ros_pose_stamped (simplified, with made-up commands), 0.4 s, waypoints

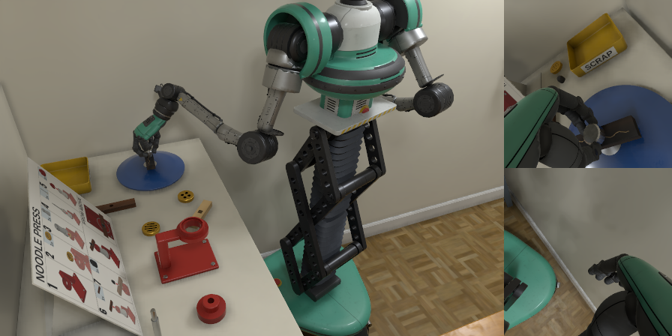R 133 -199 820, -42 -1 -91, 91 3 -42, 96, tips 15 -12 123, 21 106 124, 4 106 125, -13 107 122, -28 104 102. L 340 518 965, 0 -2 -100, -15 -99 2, 18, tips 15 -31 124, 24 -66 125, 6 -62 124, -10 -42 56, -22 -42 51. Base. Camera -756 959 1711, 63 -51 -58, -62 -79 1
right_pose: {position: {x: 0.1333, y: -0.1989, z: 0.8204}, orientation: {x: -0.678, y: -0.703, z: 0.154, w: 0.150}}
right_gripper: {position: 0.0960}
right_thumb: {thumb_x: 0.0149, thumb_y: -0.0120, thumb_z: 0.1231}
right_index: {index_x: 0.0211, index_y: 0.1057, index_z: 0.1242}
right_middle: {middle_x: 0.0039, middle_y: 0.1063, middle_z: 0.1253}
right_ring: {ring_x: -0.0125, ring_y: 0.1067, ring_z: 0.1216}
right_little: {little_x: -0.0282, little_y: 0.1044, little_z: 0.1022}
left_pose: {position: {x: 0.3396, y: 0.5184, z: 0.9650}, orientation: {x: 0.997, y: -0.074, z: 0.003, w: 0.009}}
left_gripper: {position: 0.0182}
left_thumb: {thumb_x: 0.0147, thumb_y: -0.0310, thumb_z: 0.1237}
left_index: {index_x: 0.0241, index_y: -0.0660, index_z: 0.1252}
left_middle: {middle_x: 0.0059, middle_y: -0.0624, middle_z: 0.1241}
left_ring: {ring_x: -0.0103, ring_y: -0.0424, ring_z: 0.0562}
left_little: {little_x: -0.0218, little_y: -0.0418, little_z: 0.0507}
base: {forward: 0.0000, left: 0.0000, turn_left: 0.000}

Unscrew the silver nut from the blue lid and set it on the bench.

right_pose: {position: {x: 0.1343, y: -0.1984, z: 0.8203}, orientation: {x: -0.678, y: -0.703, z: 0.155, w: 0.150}}
left_pose: {position: {x: 0.3438, y: 0.5187, z: 0.9658}, orientation: {x: 0.988, y: 0.152, z: 0.003, w: 0.005}}
left_gripper: {position: 0.0029}
left_thumb: {thumb_x: 0.0199, thumb_y: -0.0563, thumb_z: 0.1143}
left_index: {index_x: 0.0220, index_y: -0.0518, index_z: 0.1210}
left_middle: {middle_x: 0.0061, middle_y: -0.0543, middle_z: 0.1208}
left_ring: {ring_x: -0.0106, ring_y: -0.0420, ring_z: 0.0559}
left_little: {little_x: -0.0214, little_y: -0.0417, little_z: 0.0506}
base: {forward: 0.0002, left: 0.0001, turn_left: -0.001}
